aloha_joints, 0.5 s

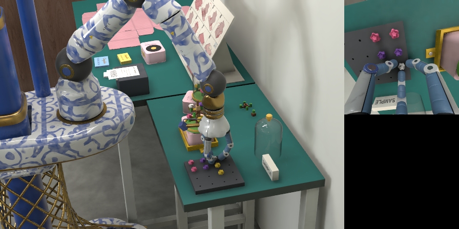R joints 28 37 -5 109 6 34 -88, 432 -235 30, 0 1 -100, 63 77 0, 22, tips 0 -19 147, 16 10 147, -17 10 147. Torso joints 524. Base. Camera 88 -1597 1053, 14 84 -53, 98 -19 -5
[0.490, 0.649, -0.094, 1.908, 0.110, 0.595, -1.540, 0.16, 0.000, -0.019, 0.147, 0.016, 0.010, 0.147, -0.017, 0.010, 0.147, 0.524, 0.000, 0.000, 0.000]

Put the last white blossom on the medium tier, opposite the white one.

[0.490, 0.648, -0.094, 1.908, 0.110, 0.595, -1.540, 0.00, 0.000, -0.012, 0.146, 0.010, 0.005, 0.145, -0.009, 0.006, 0.145, 0.524, 0.000, 0.000, 0.000]
